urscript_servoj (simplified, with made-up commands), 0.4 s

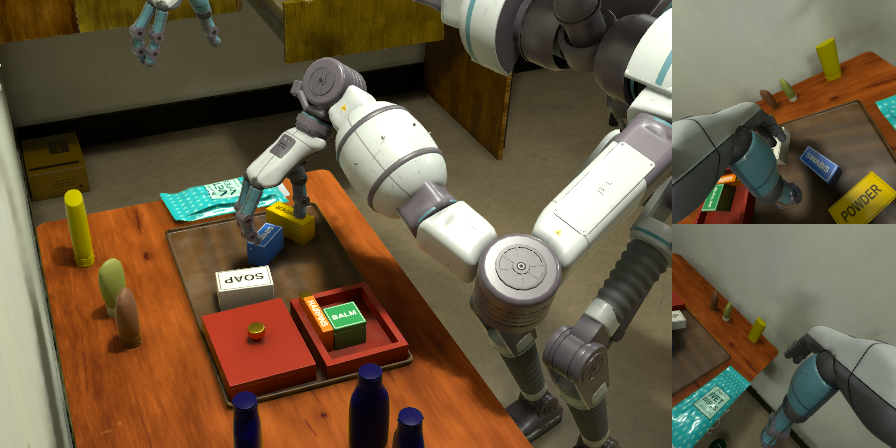R joints 35 87 25 112 83 -79 22, 631 -543 291, 0 0 -100, 100 0 0, 119, tips 21 -14 152, 30 130 154, 6 130 155. L joints 104 9 -70 109 34 -111 81, 671 -180 108, 0 0 -100, -100 -4 0, 82, tips 21 -7 153, 30 -109 155, 6 -110 154. Torso joints 287. Base. Camera 1374 920 972, -50 -66 -56, -80 61 0
right: servoj([0.6087, 1.5253, 0.4330, 1.9618, 1.4471, -1.3757, 0.3790])
right: rq_move(0)
right: set_thumb([0.021, -0.014, 0.152])
right: set_index([0.030, 0.130, 0.154])
right: set_middle([0.006, 0.130, 0.155])
left: servoj([1.8078, 0.1557, -1.2194, 1.9095, 0.5889, -1.9290, 1.4096])
left: rq_move(78)
left: set_thumb([0.021, -0.007, 0.153])
left: set_index([0.030, -0.109, 0.155])
left: set_middle([0.006, -0.110, 0.154])
set_torso([0.287])
set_base([0.000, 0.000, 0.0000])

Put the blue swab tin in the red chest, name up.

right: servoj([0.6099, 1.5237, 0.4346, 1.9627, 1.4472, -1.3762, 0.3795])
left: servoj([2.0066, 0.0224, -1.4589, 1.7337, 0.7963, -2.0071, 1.9524])
left: set_thumb([0.021, -0.006, 0.153])
set_base([0.000, 0.000, -0.0001])
